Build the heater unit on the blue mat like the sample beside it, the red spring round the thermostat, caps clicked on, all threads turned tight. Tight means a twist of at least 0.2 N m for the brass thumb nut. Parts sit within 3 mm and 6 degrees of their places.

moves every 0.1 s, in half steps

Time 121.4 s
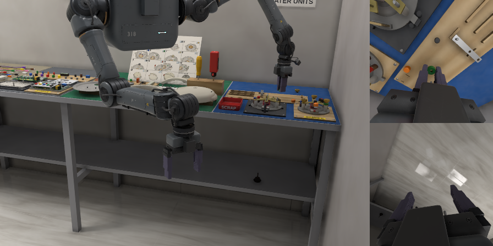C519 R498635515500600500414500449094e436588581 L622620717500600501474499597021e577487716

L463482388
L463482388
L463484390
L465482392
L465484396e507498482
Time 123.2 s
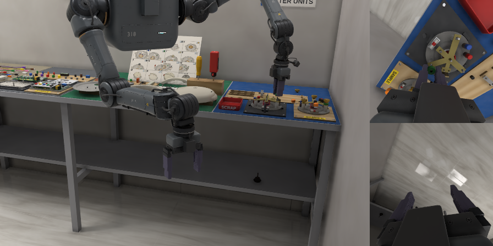C519 R498635515500600500414500449094e436588581 L606613670500600500474500596021e579485709

L500510500
L500510500
L500510500
L498508500
hold
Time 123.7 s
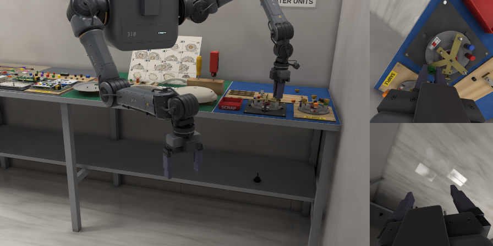C519 R498635515500600500414500449094e436588581 L606615670500600500474500596021e580487709

hold
hold
L502510500
L500518500
L500518500
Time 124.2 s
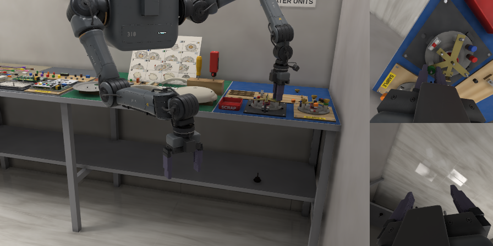C519 R498635515500600500414500449094e436588581 L606618670499600500474500596021e581489710

L500512500
L500506500
hold
hold
L500502500500500500510
L500502500500500500508
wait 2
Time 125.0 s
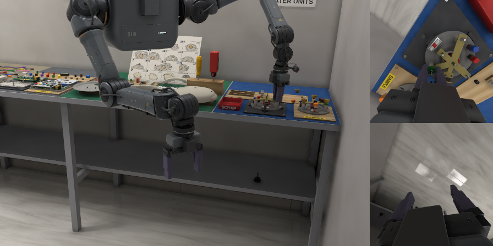C519 R498635515500600500414500449094e436588581 L606619670500600500474500596028e582490710

hold
hold
L500488502
L498466502
L481456515500496500494
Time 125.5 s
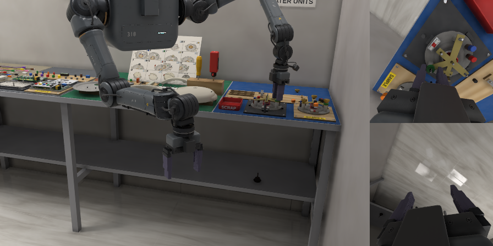C519 R498635515500600500414500449094e436588581 L606616670500600500474500596029e580487710

L454462542500492500500
L429476565500488500500
L416490574500486500500e457446518
L414498576500486500500e461454514
L414500576500486500500
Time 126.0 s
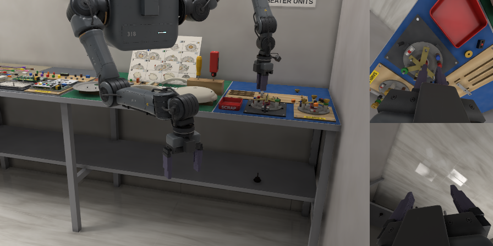C519 R498635515500600500414500449094e436588581 L587610687500600500463500593023e569472714

L414500576500486502500
L414500576500486502500
L416500574500488500500
L418500570500488500500
L433510559500488500500
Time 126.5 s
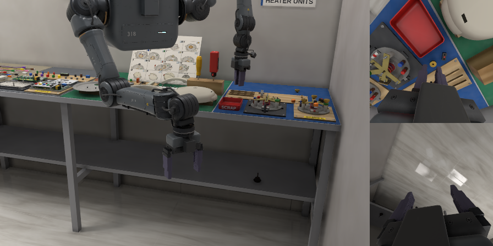C519 R498635515500600500414500449094e436588581 L564610708500600500452500587023e560465719

L454528540500490500500
L473536523500492502500
L490532509500494502500
L500522502
hold
